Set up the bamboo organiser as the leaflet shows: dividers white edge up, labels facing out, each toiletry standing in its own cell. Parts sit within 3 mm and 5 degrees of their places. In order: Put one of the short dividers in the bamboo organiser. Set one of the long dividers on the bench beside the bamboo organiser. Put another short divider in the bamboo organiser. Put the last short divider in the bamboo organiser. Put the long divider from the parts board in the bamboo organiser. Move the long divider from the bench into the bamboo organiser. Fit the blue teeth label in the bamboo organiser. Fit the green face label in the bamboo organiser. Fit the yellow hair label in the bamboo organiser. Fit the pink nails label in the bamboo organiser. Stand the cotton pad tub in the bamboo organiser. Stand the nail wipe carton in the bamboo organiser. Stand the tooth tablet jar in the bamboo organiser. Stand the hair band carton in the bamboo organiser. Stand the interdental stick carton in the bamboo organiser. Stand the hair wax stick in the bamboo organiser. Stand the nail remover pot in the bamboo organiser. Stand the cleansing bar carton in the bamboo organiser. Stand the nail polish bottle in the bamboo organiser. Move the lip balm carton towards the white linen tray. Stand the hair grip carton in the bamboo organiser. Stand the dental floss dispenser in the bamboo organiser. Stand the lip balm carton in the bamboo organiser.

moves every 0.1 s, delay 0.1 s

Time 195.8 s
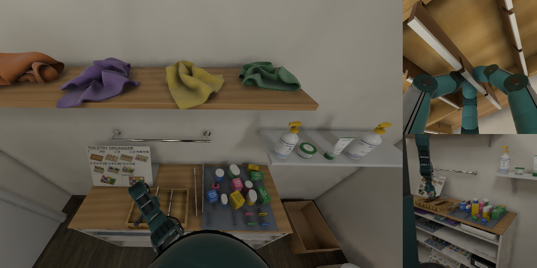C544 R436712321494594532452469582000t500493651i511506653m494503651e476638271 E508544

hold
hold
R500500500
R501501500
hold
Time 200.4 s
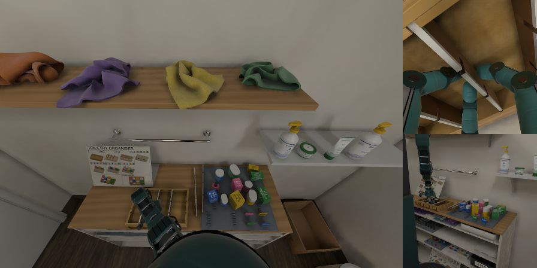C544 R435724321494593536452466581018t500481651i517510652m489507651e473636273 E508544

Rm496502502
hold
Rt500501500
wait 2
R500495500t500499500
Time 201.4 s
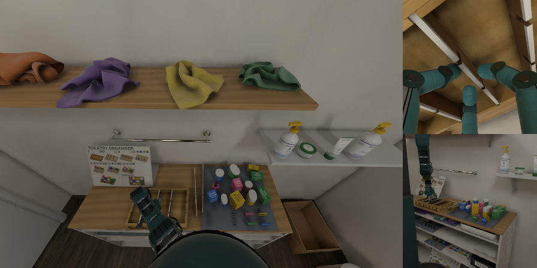C544 R435719322494593536452466581024t500479652i518510653m483510652e475637271 E508544

R523484510495528509500
R529490513494535511500
R531494514493537511500
R532495515493540511500
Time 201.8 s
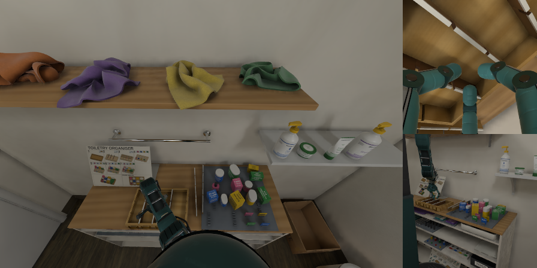C544 R444711325495595532488467594024t500479652i518510653m483510652e483641271 E508544

R533496516494543511500
R535497516494544511500
R537497516493546510500
R537497517493547509500
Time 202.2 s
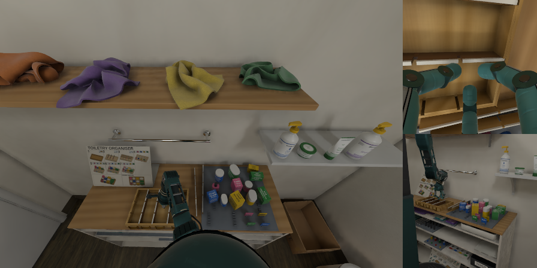C544 R459709332497597525551480584024t500479652i518510653m483510652e493642271 E508544

R537499516494547508500
R537499516495548507500
R537499517495549505500
R537500516495549504500
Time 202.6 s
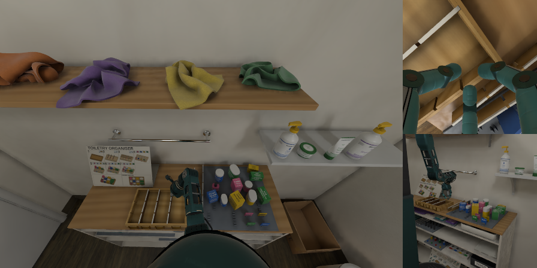C544 R473709338499599517593495538024t500479652i518510653m483510652e501644270 E508544

R537500517495548504500
R537500517496548502500
R537502517496548501500
R536505516496547500500
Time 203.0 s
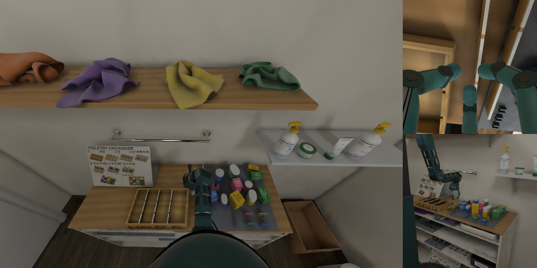C544 R491709346502600507590501457024t500479652i518510653m483510652e505644269 E508544

R532507515497542499500
R520512509499527498500
R508515503500511498500
R501510500
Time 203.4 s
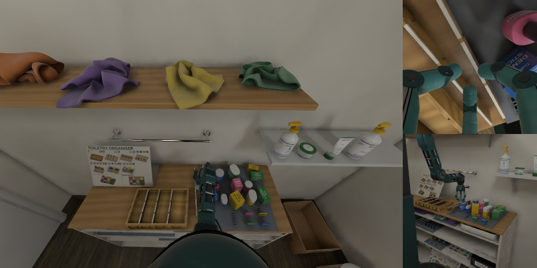C544 R504712352503600500551498414024t500479652i518510653m483510652e507643271 E508544

hold
R500500500500500500500
hold
R500500500
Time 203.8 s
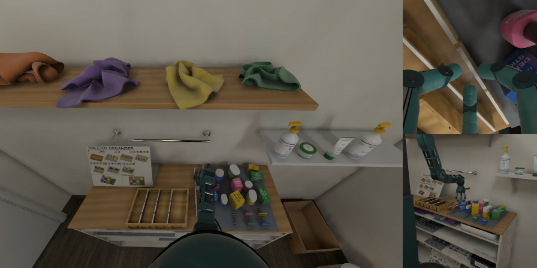C544 R505714352504600500549498413024t500479652i518510653m483510652e507643272 E508544

hold
R500501500
R500507499
R500514499
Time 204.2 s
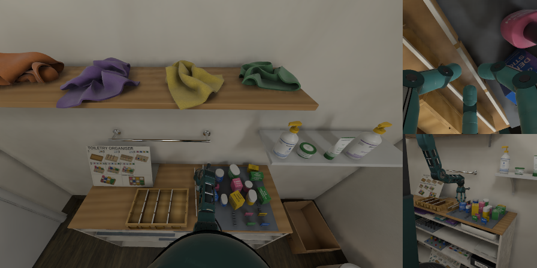C544 R505715352504600500548498413024t500479652i518510653m483510652e507643272 E508544

R500518500
R501517500
R500511500
hold
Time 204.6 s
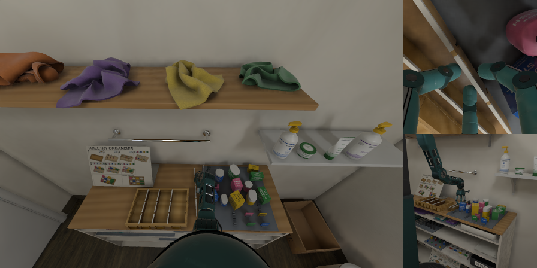C544 R505722351504600499548498413024t500479652i518510653m483510652e507642274 E508544

hold
hold
Rt500505500i495497500m504498500
hold
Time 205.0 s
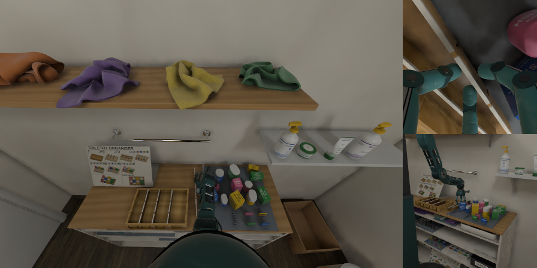C544 R505722352504600500548498413024t500479652i518510653m483510652e507642274 E508544

Rt500505500i495497500m504498500
Rt500505500i495497499m504497500
Rt500505500i495497500m504498500
Rt500505500i495497500m504497500
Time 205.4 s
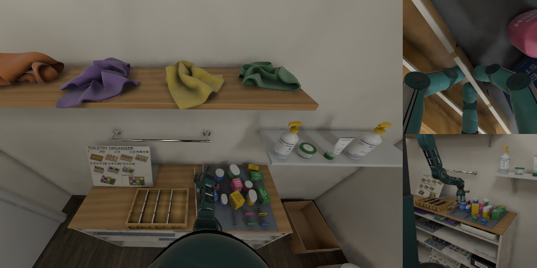C544 R505723352504600500549498413012t500486653i512507653m487507653e507642274 E508544

Rt500500499i500500499m505497500
Rt500499500i500500499m505497500
Rm506497499
Rt500504499i493496497m506497497
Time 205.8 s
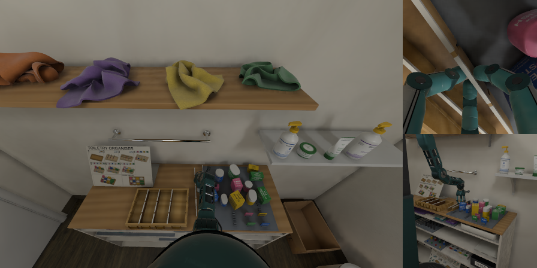C544 R505722352504600500549498413009t500487653i512507653m491505654e507642274 E508544

Rt500512494i483490490m515492490
Rt500519489i474485482m523487482
Rt500519488i472484479m524486480
Rt500516490
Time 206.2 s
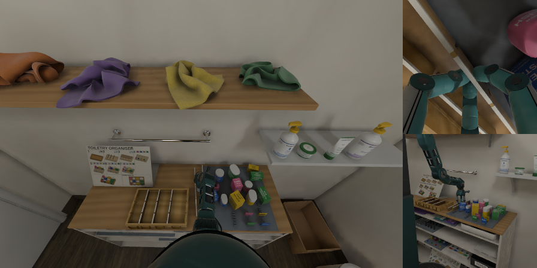C544 R505723352504600500549498413001t500493650i511506653m494503651e507642274 E508544

R500498500
R500496500
R500493500
R500489500
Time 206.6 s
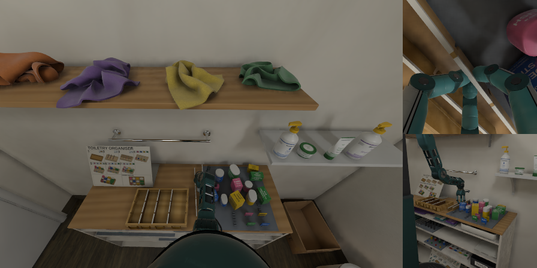C544 R505721351504600500549498413001t500493650i511506653m495503651e507642274 E508544

R495483497500496500500
R487476492500490500500
R474475483500481501500
R460479475500470501500
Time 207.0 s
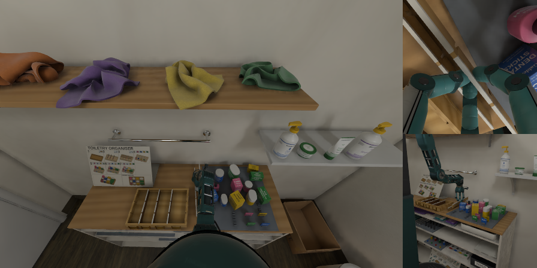C544 R501713349504600501558498418001t500493650i511506653m495503651e506644270 E508544

R451484469500464501500
R448488467500461502500
R448492467499461502500
R448494467500461502500
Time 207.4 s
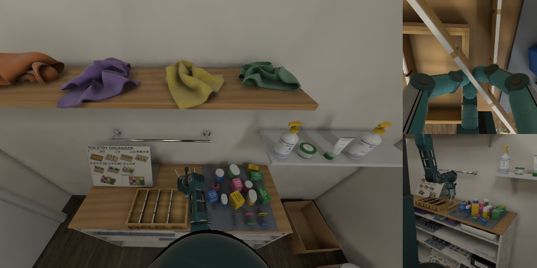C544 R480706336502600503592500460001t500493650i511506653m495503651e503646262 E508544

R447495466500460501500
R447496466500460501500
R448499467500462501500
R451503469501464501500
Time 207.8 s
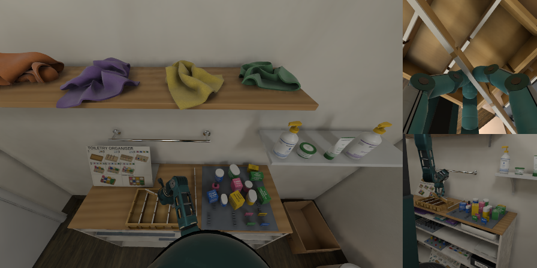C544 R457704321499600504598500518001t500493650i511506653m495503651e498646260 E508544

R462508476501472501500
R479512486500485501500
R492511495499494501500
R498506499
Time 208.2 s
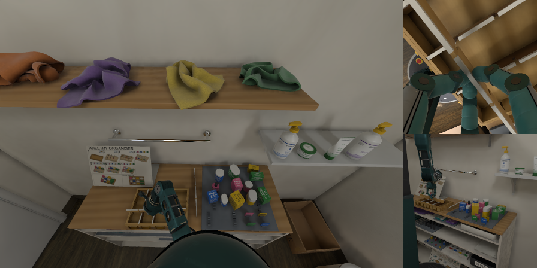C544 R444708313498600505587500549001t500493650i511506653m495503651e494646261 E508544

hold
hold
hold
R500503499501503499500
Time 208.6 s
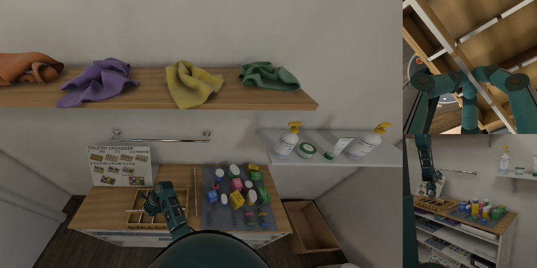C544 R444709313497600504587501550001t500493650i511506653m495503651e493645262 E508544

R500505499502505499500
R500505499502503499500
R500505500
R500504500
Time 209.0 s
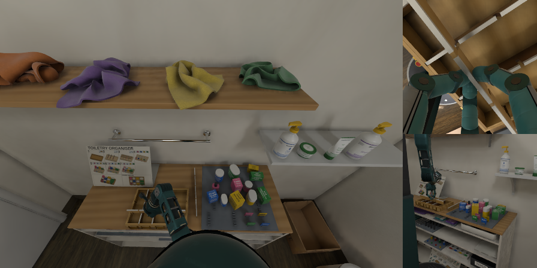C544 R444711312499600507589498546001t500493650i511506653m495503651e493646260 E508544

R500503500
R500502501
hold
R500500501
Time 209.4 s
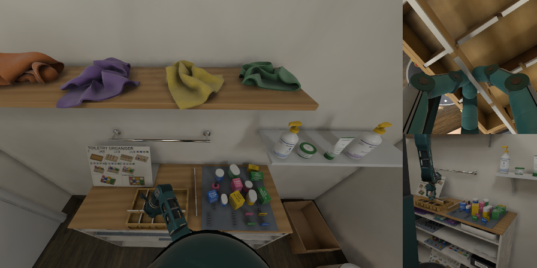C544 R444712312499600507589498546001t500493650i511506653m495503651e493646260 E508544

R500501501
R500501500
R500501499
R500501498
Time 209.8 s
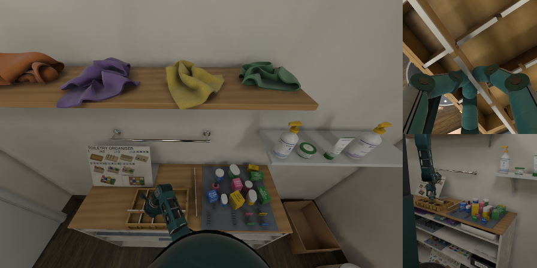C544 R444713313499600507589498546001t500493650i511506653m495503651e493646260 E508544

R501501498
R501501499
R500501500
R501502501
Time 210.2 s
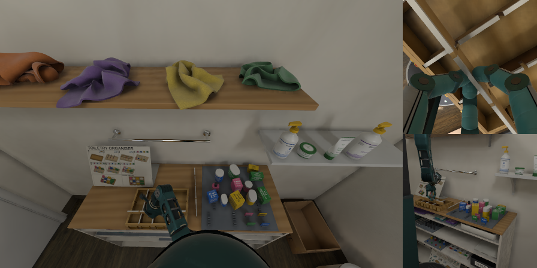C544 R444713312499600507589498546001t500493650i511506653m495503651e494646260 E508544

R502502501500500501500
hold
hold
hold
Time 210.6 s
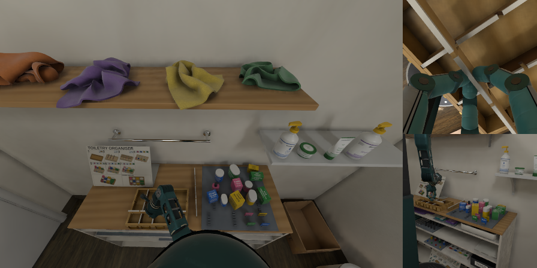C544 R444714312498600507589499546001t500493650i511506653m495503651e494646260 E508544

R500500500
R500501500
R500502500500501500500
hold
R500501500
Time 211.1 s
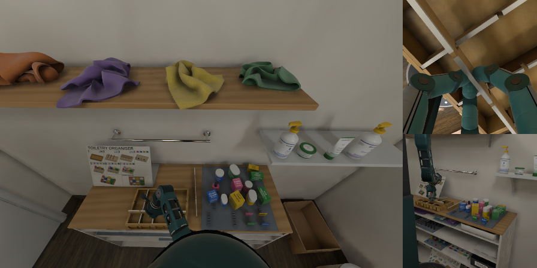C544 R444714312498600507589499545001t500493650i511506653m495503651e494646260 E508544

R500501501
R500501500
hold
R501501499500499500500
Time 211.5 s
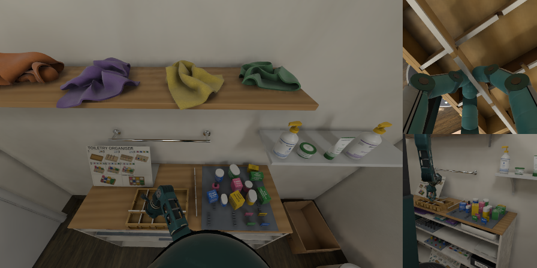C544 R444715312498600507589499545001t500493650i511506653m495503651e494646260 E508544

R501501499
R500501499
R500502500
R499503500500500499500
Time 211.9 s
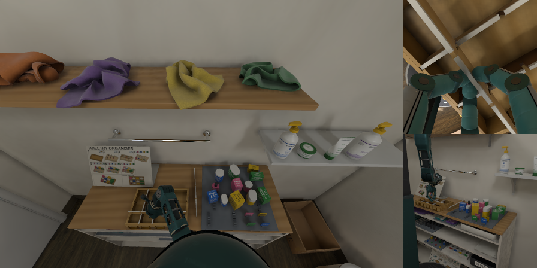C544 R444715312498600507589499546001t500493650i511506653m495503651e494646260 E508544

R499504500500500498500
R499505500
R500505500500501499500
R500503501
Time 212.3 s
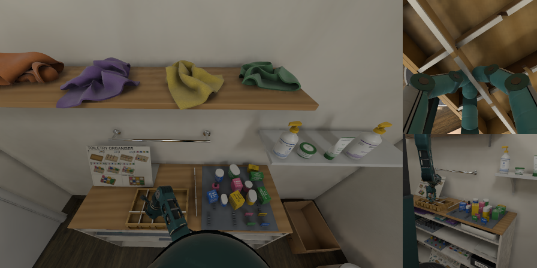C544 R444717312500600507589497546001t500493650i511506653m495503651e493646261 E508544

R500502501500500499500
hold
R499501500
R499501499
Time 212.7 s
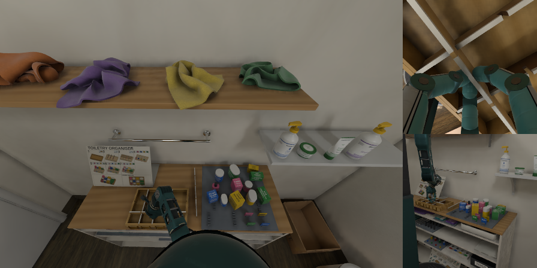C544 R444718313501600507589496546001t500493650i511506653m495503651e492645262 E508544

hold
R501501499
hold
R501502500
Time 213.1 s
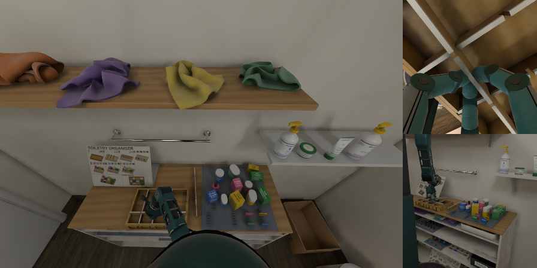C544 R444719312501600507589496546001t500493650i511506653m495503651e492645261 E508544

R500503500
hold
hold
hold
R500503500
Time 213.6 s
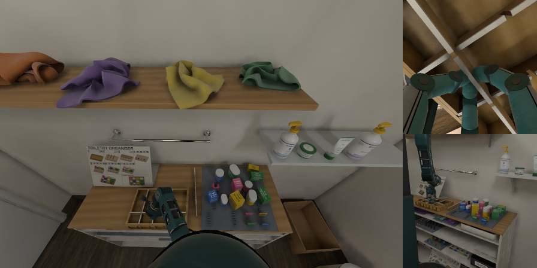C544 R444720312501600507589496546001t500493650i511506653m495503651e492645262 E508544

R500506500
R500507500
R500506500
R500503500
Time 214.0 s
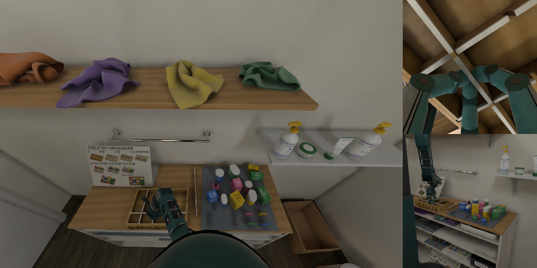C544 R444722312501600507589496546001t500493650i511506653m495503651e492645262 E508544

R500501500
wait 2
R500501500t500487503i506503500m494503500
hold
Rt500487503
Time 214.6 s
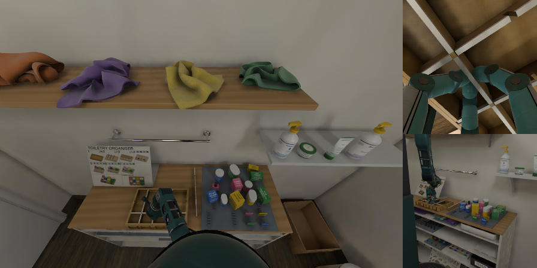C544 R444723312501600507589496546002t500492650i511506652m494503651e492645263 E508544

Rt500492502i507504500m494503500
Rt500498500i502501500m492504501
Rm493504502
Rt500502499
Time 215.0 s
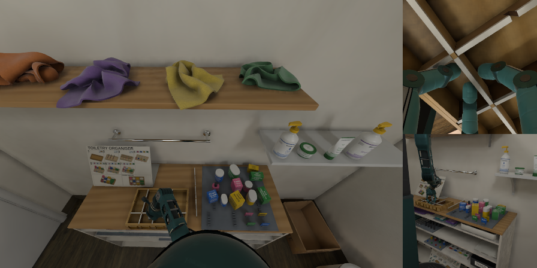C544 R444723312501600507589496546020t500479653i518510652m488507651e492645262 E508544

Rt500501500m498501501
hold
hold
R500495500
R500490500
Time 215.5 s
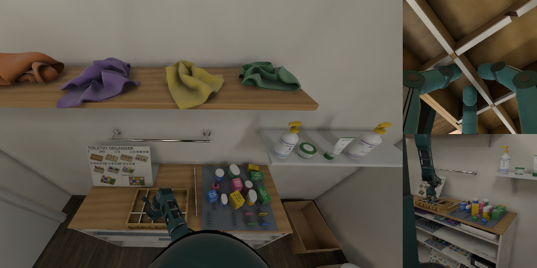C544 R444723312501600507589496546024t500480653i517510652m483510652e492645262 E508544

R503483501500502500500
R507477504500505501500
R516479510499513501500
R525484517499521501500
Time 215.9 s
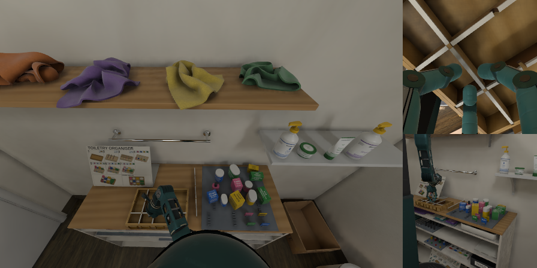C544 R446714314500600507591497540024t500480653i517510652m483510652e494646260 E508544

R532490522499527500500
R535494526499530500500
R540497529499534501500
R545498532499538500500
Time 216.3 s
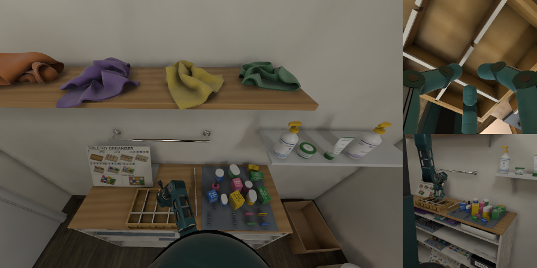C544 R460710324501600504600499499024t500480653i517510652m483510652e498647259 E508544

R549499535500542500500
R551501537500544499500
R551506537500543499500
R546510534500539499500
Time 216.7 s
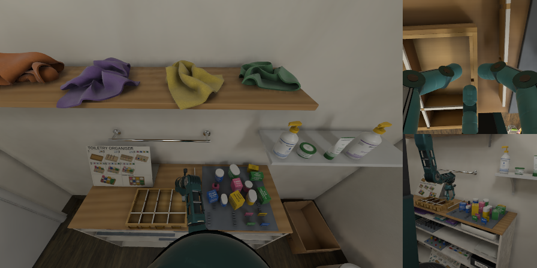C544 R482710339503600501580498440024t500480653i517510652m483510652e502646262 E508544

R529514521501525499500
R511515509501510498500
R502510502
hold
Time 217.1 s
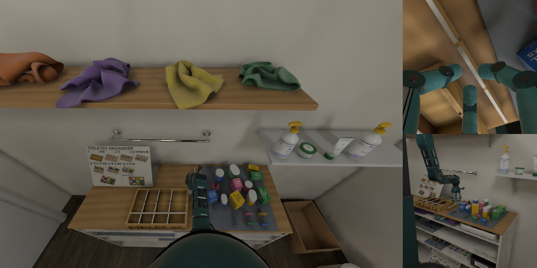C544 R493716347504600500557498418024t500480653i517510652m483510652e504645267 E508544

R500501499
hold
hold
hold
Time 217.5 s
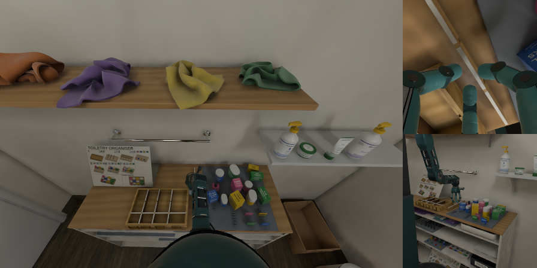C544 R493717347504600500557498418024t500480653i517510652m483510652e504645268 E508544

R500507500500501500500
R500515499500502500500
R500518499
R500517500
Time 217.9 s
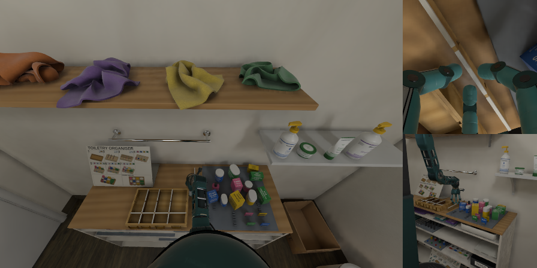C544 R493721347505600500556497417024t500480653i517510652m483510652e504644268 E508544

R500510501
hold
hold
hold
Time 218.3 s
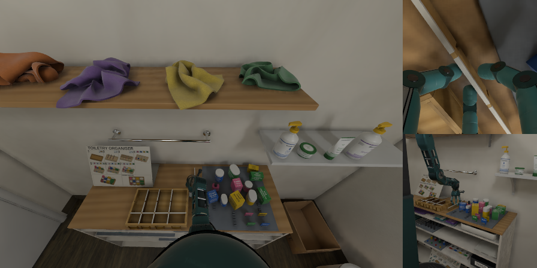C544 R493724347504600500556498417024t500480653i517510652m483510652e503644270 E508544

R500500499t500503500i498499500m502499500
Rt500505500i496498500m504498500
Rt500505500
Rt500505500i496498500m504497500
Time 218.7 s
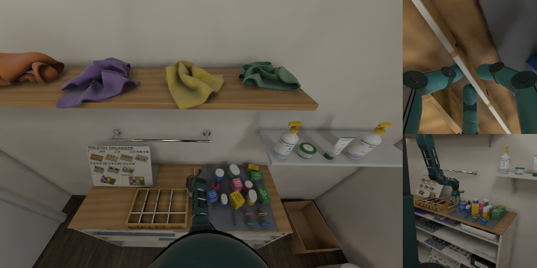C544 R493724347505600500556498417020t500482653i516509652m484509653e503644270 E508544

Rt500505500i496498500m504497500
Rt500505500i496498500m504497500
Rt500506500i496498500m505497500
Rt500506500i500500499m505497500
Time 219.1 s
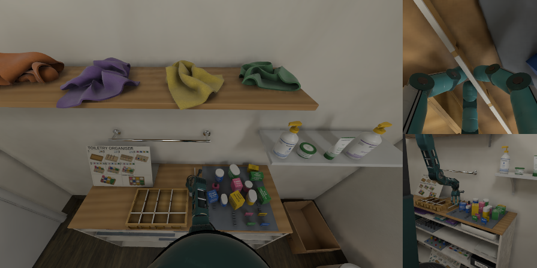C544 R493724347504600500556498417009t500489653i512507653m489506653e503644270 E508544

Rt500506499i500500499m505497499
Rt500503499i498499499
Rt500509495i487492494m510494494
Rt500516490i477487487m519489486
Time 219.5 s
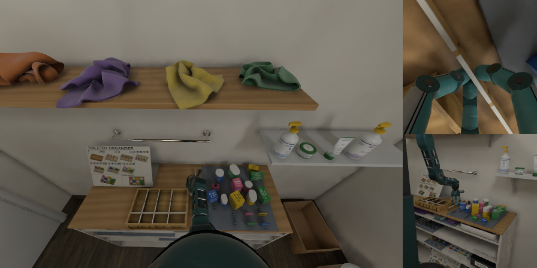C544 R493724347504600500556498417005t500492653i513508653m492504653e503644270 E508544

Rt500522486i472484480m526485479
R500498500t500521486m525486480
R500495500i473484480
R500492500
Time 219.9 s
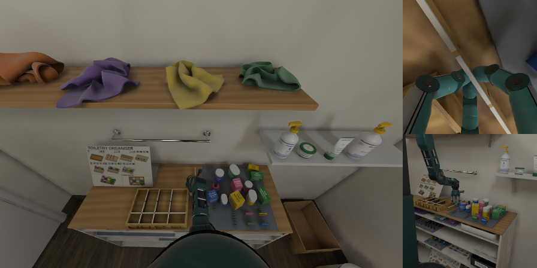C544 R493724347504600500556498417000t500494652i511506652m494503652e503644270 E508544

R500488500
R498480499500497500500
R494475497500493501500
R485473493500485501500
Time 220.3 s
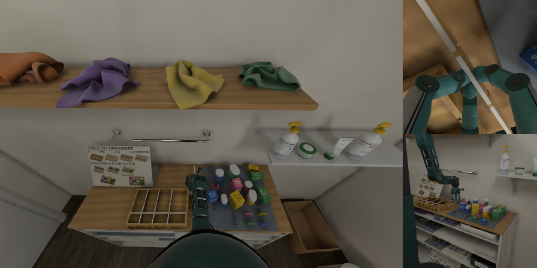C544 R493718346504600501557498418000t500494652i511506652m494503652e503645268 E508544

R475473489500475501500
R466477487500468501500
R461484486500465501500
R457490485500463501500
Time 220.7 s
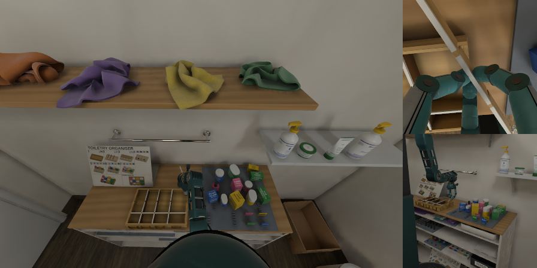C544 R482707342503600502582499442000t500494652i511506652m494503652e502645265 E508544

R454493484499461502500
R451496484500459502500
R449498483501457501500
R449502483501457501500
